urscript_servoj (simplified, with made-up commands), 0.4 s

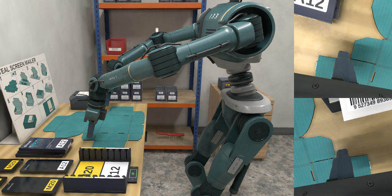R joints 74 27 -100 65 72 -58 47, 599 -187 817, 25 -1 -97, -1 -100 0, 0. L joints 74 27 -100 64 74 -58 44, 602 190 817, 24 1 -97, -1 -100 -1, 0. Torso joints 436. Base. Camera 364 1083 1252, 1 -95 -30, -100 -2 0
right: servoj([1.2931, 0.4713, -1.7438, 1.1416, 1.2607, -1.0201, 0.8147])
right: rq_move(255)
left: servoj([1.2984, 0.4646, -1.7484, 1.1138, 1.2883, -1.0199, 0.7636])
left: rq_move(255)
set_torso([0.436])
set_base([0.000, 0.000, 0.0000])

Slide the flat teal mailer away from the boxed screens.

right: servoj([1.2436, 0.4397, -1.7423, 1.0746, 1.2454, -0.9765, 0.7959])
left: servoj([1.2482, 0.4299, -1.7458, 1.0427, 1.2741, -0.9773, 0.7419])
set_base([0.000, 0.000, -0.0002])
